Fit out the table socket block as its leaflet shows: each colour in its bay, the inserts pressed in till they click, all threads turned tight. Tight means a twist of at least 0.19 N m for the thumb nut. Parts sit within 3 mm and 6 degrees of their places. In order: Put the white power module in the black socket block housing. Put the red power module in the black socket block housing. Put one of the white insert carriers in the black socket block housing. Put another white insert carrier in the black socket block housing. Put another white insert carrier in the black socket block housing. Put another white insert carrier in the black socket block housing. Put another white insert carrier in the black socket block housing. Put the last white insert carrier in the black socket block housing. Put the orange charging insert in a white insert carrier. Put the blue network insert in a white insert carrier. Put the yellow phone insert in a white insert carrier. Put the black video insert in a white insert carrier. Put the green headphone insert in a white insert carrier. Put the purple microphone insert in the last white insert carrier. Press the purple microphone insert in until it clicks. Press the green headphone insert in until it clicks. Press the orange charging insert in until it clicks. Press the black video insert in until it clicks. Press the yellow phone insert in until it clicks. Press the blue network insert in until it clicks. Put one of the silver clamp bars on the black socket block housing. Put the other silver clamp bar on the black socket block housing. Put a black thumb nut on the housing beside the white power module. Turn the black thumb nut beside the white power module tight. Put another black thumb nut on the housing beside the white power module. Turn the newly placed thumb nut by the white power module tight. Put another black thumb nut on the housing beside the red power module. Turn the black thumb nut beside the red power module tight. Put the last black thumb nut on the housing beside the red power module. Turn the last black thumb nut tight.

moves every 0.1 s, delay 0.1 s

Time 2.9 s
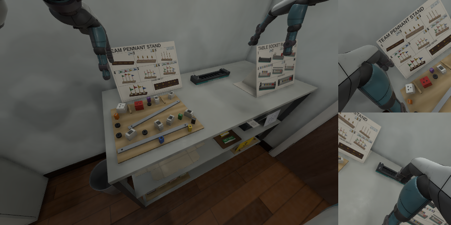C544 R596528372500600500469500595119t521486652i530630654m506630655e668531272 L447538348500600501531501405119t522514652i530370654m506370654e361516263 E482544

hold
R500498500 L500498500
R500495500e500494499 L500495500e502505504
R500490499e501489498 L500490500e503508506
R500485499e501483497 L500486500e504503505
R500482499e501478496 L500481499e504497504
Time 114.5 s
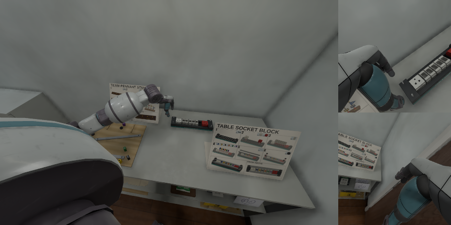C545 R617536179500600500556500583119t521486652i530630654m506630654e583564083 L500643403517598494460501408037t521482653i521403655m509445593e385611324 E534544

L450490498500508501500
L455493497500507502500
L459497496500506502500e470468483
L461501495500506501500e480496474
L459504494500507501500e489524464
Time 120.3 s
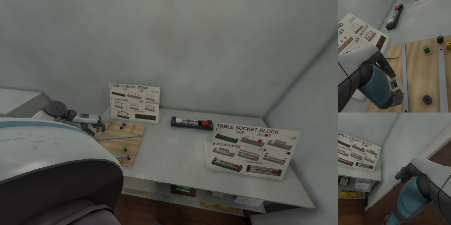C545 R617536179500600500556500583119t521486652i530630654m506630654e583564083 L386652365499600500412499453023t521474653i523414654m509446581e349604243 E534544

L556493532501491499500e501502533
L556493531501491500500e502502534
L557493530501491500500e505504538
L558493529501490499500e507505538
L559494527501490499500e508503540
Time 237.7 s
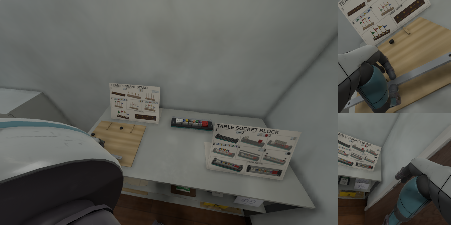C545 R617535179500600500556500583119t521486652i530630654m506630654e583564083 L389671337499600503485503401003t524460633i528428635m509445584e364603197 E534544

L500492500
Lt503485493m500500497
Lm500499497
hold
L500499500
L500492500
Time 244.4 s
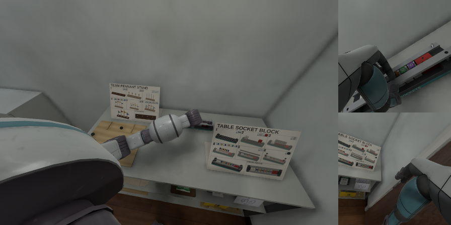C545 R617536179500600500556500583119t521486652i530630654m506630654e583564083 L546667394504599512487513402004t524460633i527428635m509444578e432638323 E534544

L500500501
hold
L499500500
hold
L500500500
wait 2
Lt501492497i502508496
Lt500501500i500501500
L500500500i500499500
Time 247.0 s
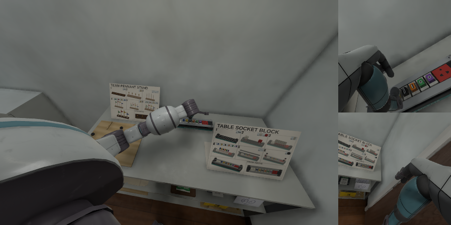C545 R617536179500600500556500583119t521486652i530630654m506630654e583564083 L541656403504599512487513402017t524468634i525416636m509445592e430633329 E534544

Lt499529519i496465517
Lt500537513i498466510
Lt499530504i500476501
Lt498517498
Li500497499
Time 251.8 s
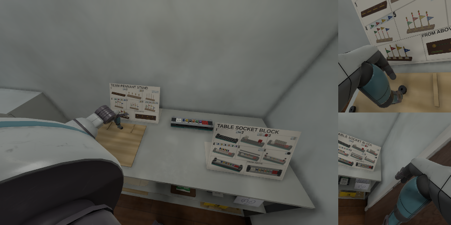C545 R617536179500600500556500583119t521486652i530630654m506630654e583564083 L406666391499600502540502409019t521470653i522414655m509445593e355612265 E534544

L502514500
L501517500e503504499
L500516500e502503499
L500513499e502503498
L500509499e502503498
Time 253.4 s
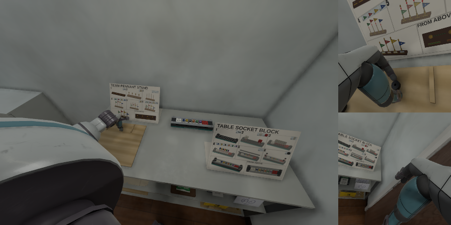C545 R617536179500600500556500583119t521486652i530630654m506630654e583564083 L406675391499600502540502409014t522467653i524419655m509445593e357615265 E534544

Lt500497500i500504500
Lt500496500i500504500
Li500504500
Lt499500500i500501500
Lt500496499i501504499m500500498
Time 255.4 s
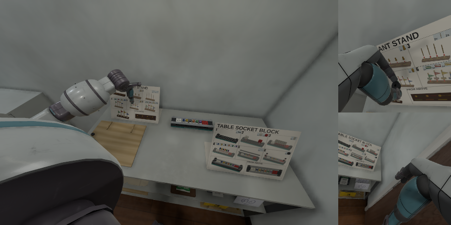C545 R617536179500600500556500583119t521486652i530630654m506630654e583564083 L437621417500600502523503403008t521463653i524425655m509445579e359588312 E534544

L530471515500505499500e507465532
L525479510500504499500e504466524
L522482507500504499500e507477520
L522483507500504499500e512493518
L527484507501504499500e521517517
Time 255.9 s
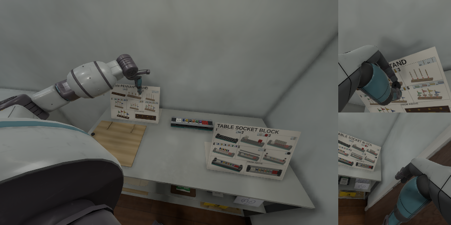C545 R617536179500600500556500583119t521486652i530630654m506630654e583564083 L450610422499600502516502401008t521463653i524425655m509445579e362574325 E534544

L533485506501505499500e533538518
L536487504500505500500e539544519
L541489502500506500500e540532521
L552493497500508500500
L558504492500508500500
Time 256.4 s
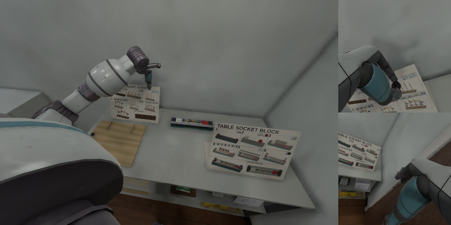C545 R617535179501600500556500583119t521486652i530630654m506630654e583564083 L473602424501600503504502400008t521463653i524425655m509445579e383592337 E534544

L554525489500507500500
L546541489501506500500
L536552489501505500500t503489497i501509497
L529558489500505499500e515532487
L526560490500504499500e515533484
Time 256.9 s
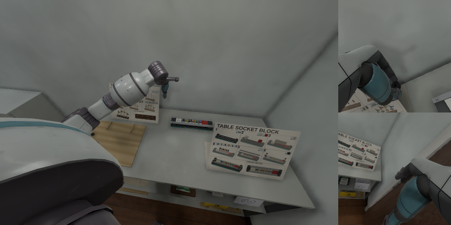C545 R617535179500600500556500583119t521486652i530630654m506630654e583564083 L495621419500600503494503400008t522463653i524425655m509445579e396603339 E534544

L525559490500503499500
L524556490501503500500
L521552491501503500500
L516543493501503499500
L512532495
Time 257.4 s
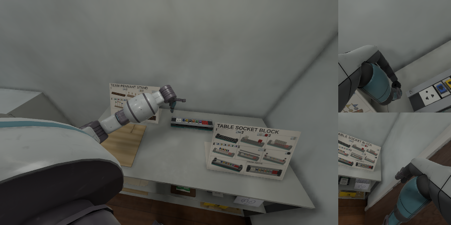C545 R617536179500600500556500583119t521486652i530630654m506630654e583564083 L508650414500600502488502401008t522463653i524424655m509445579e404619332 E534544

L506523496500501500500
L503514498
L501506500t501491498
hold
hold
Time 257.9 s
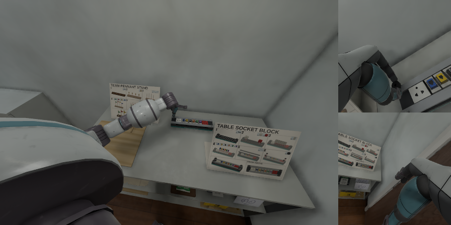C545 R617536179500600500556500583119t521486652i530630654m506630654e583564083 L511659413501600503486503401008t522463653i524424654m509445579e407623329 E534544

L499504500
L499508500501500500500
L499509500
L500507500
L500504500
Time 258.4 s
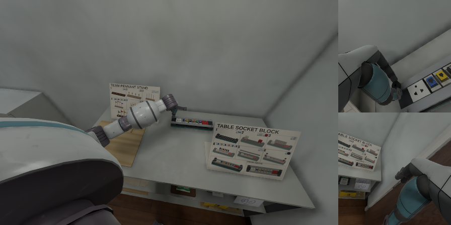C545 R617536179500600500556500583119t521486652i530630654m506630654e583564083 L511663413501600503486503401008t522463653i524424654m509445579e406624328 E534544

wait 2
Lt501495499i501505499
Lt500501500i500501500
Li500499500
hold
Lt500501500i500499500
L500500499499500500500i500499500
L502500493497500501500t500504500i499496500e501498503
L505500487495501501500t500503500e502499503
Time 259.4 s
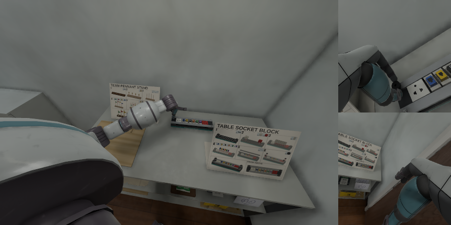C545 R617536179500600500556500583119t521486652i530630654m506630654e583564083 L511663413501600503486503401012t522465653i524422655m509445579e406624328 E534544

L509500483t500501500i499499499e504502500
L511501481i500504499
L503501477i501508498
L491500475i501510498
L477499487i501508498
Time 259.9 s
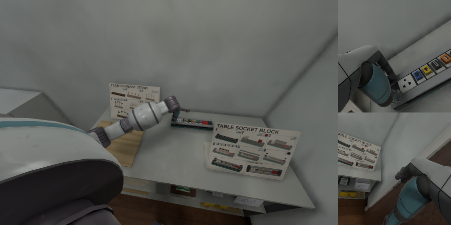C545 R617536179500600500556500583119t521486652i530630654m506630654e583564083 L514663404500600499485499401017t522467653i522415655m509445579e406625327 E534544

L470500503i500501500m500501505
L478501519i500496501m500500507
L492501527i499495501
L507500521m500500503
L517500510m500500503
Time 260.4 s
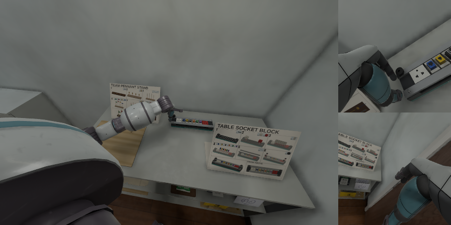C545 R617535179501600500556500583119t521486652i530630654m506630654e584564083 L504663409500600498485498401016t522467653i523417654m509445585e401622326 E534544

L519500502t499501500e517504507
L518499496m500500503
L517500489m500500503
L514500483i501506500
L504500477i501509499m500500502
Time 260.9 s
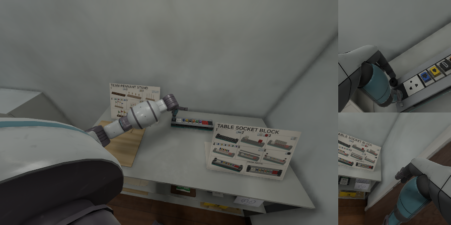C545 R617535179500600500556500583119t521486652i530630654m506630654e583564083 L513663409500600498486498401020t521468653i522410655m509445589e407624328 E534544

L491500475i501510499m500500502
L476500486
L469500503i500501500
L478501518i499497500m500500501
L492501527
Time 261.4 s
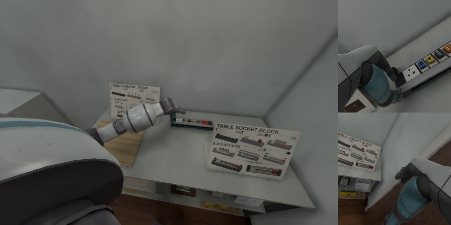C544 R617536179500600500556500583119t521486652i530630654m506630654e584564083 L505663403500600499485499401015t521468653i523419654m509445592e398622325 E534544

L508500521e512498511
L517500510i500499500
L519500501
L518499496i500501500
L517500489
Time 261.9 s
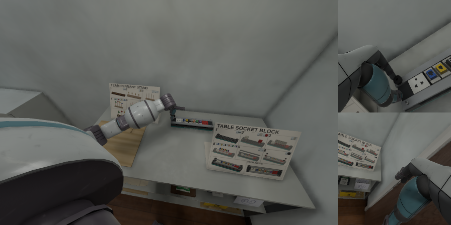C545 R617535179500600500556500583119t521486652i530630654m506630654e583564083 L510663410500600498486498401019t521468653i522412655m509445593e406623328 E534544

L514500483i501506499
L504500477i501508499
L491500475i501509499
L476500486i500507499
L469500503i500501500
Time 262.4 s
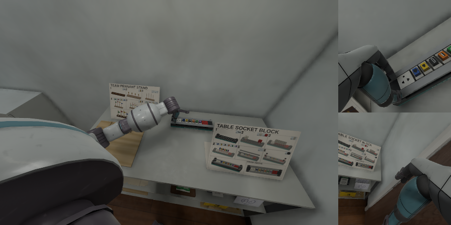C545 R617536179500600500556500583119t521486652i530630654m506630654e583564083 L511663401500600499485499401016t521468653i523418655m509445593e401624325 E534544

L478501518i499498500e485488503
L492501527i499497500e501492509
L508500521i500498500
L517500510
L519501501
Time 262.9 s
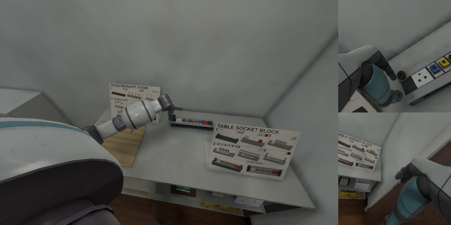C545 R617536179500600500556500583119t521486652i530630654m506630654e583564083 L506663410500600498485498401017t521468653i523416655m509445593e403622327 E534544

L518499496i500501500
L517500489
L514501483i501505499
L504500477i501508499
L491500475i501508499
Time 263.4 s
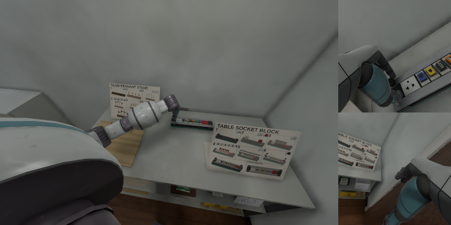C545 R617536179500600500556500583119t521486652i530630654m506630654e583564083 L514663407500600499485499401020t521468653i522411655m509445593e408625328 E534544

L476500486i500507499
L469500502i500502500e472486496
L478500518i499498500
L492501527
L507500521i500498500
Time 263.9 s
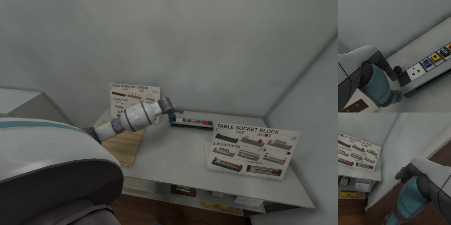C544 R617535179500600500556500583119t521486652i530630654m506630654e584564083 L505663405500600499485499401016t521468653i523418655m509445593e398621325 E534544

L517500510
L520500501
L518500496
L517500489
L513500483500500500500i501505500
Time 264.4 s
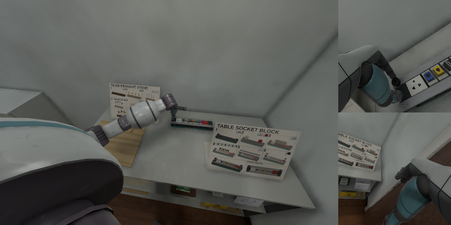C545 R617536179500600500556500583119t521486652i530630654m506630654e583564083 L511663410500600498486498401019t521468653i522412655m509445593e406623328 E534544

L503500477i501507499
L491500475i500508499
L477500486i500507499
L469500502i499502500e472486496
L478501518i500498500
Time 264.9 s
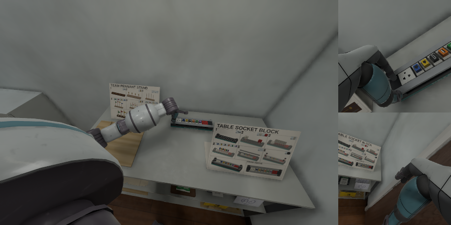C544 R617536179500600500556500583119t521486652i530630654m506630654e583564083 L508662402500600499486499401016t521468653i523419654m509445593e399623325 E534544

L492501527
L507500521
L517500510
L520500501
L518500496i500501500
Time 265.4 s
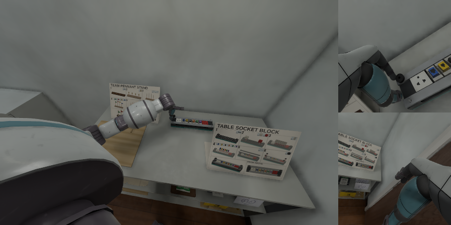C545 R617536179500600500556500583119t521486652i530630654m506630654e583564083 L508663410500600498486498401018t521468653i522414655m509445593e405623328 E534544

L516500489
L513500483i500505500
L504500477i501507499
L491501475i501508499
L476501486i501507499e474492492
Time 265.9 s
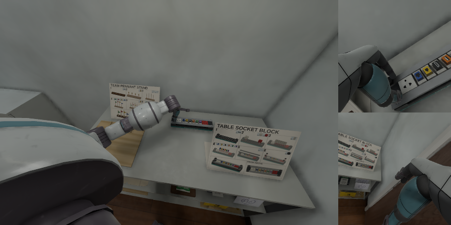C545 R617536179500600500556500583119t521486652i530630654m506630654e583564083 L513663403500600499486498401018t521468653i523415655m509445593e405625325 E534544

L469500502e472486496
L478500518i499499500
L492501526i499497500
L507500521
L517500510
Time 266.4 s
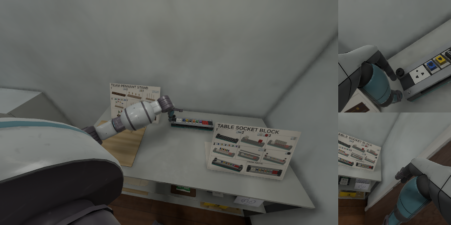C545 R617535179501600500556500583119t521486652i530630654m506630654e584564083 L505663409500600498486498401017t521468653i523417655m509445593e401621327 E534544

L524500504
L526499502
L518500500
Li500501500
L500501500
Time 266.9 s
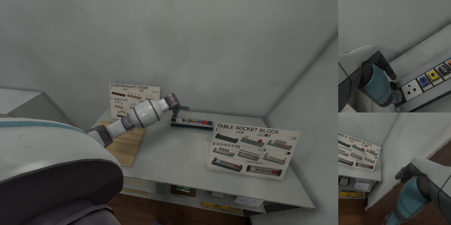C545 R617536179500600500556500583119t521486652i530630654m506630654e583564083 L514663411500600498486498401017t521468653i523416655m509445593e410624330 E534544

hold
hold
L495500497
L492500493
L498500489
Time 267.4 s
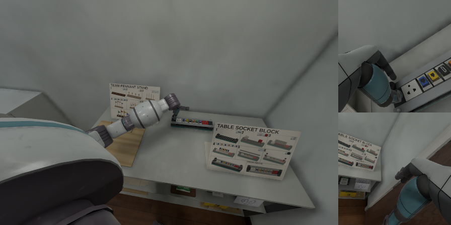C545 R617536179500600500556500583119t521486652i530630654m506630654e583564083 L513663410500600498486498401017t521468653i523416655m509445593e408624328 E534544

L505500485
L501501478i500506499
L491500475i500507499e483498492
L477500486i500508499
L469499503
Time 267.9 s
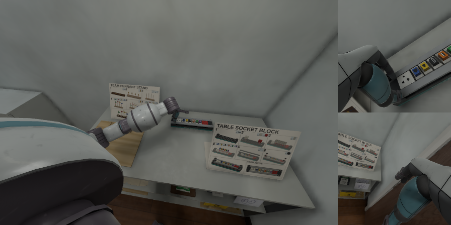C545 R617536179500600500556500583119t521486652i530630654m506630654e583564083 L511663401500600499485499401017t521468653i523417655m509445593e401624325 E534544

L478500519i500499500
L492501527
L507500521
L517500510
L520500502
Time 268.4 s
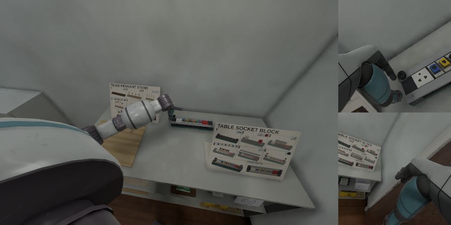C545 R617535179500600500556500583119t521486652i530630654m506630654e583564083 L506663410500600498486498401017t521468653i523417655m509445593e403622327 E534544

L518499496
L517500489
L514501483i501505499
L503501477i501508499e493501495
L491500475i501508499
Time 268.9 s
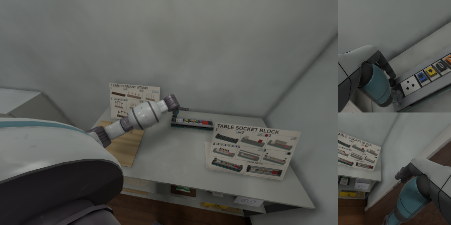C545 R617536179500600500556500583119t521486652i530630654m506630654e583564083 L514663406500600499486499401019t521468653i523412655m509445593e407625327 E534544

L477500486i500507499
L469500502
L477500518i499499500
L491501527i499497500
L507500521
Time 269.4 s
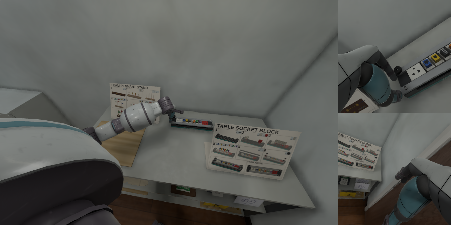C544 R617535179500600500556500583119t521486652i530630654m506630654e584564083 L504663405500600499486499401016t521468653i523419654m509445593e398621325 E534544

L517500510
L520500501
L518499496i500501500
L516500489
L513501483i501505500
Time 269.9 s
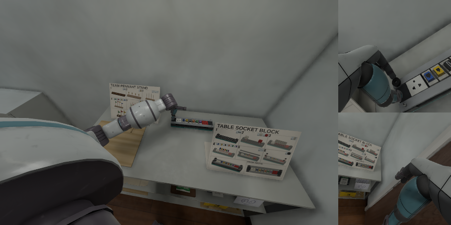C545 R617535179500600500556500583119t521486652i530630654m506630654e583564083 L511662410500600498486498401019t521468653i522412655m509445593e406623328 E534544

L504501477i501508499
L491501475i501509499e483498491
L476501486i500508499e473491492
L469499503i500503500
L478500518i499498500
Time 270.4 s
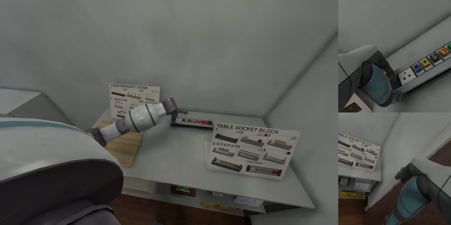C544 R617536179500600500556500583119t521486652i530630654m506630654e583564083 L508663402500600499486499401016t521468653i523419655m509445593e399622325 E534544

L492501526
L507501521
L517500510i500498500
L520499501i500499500
L518499496
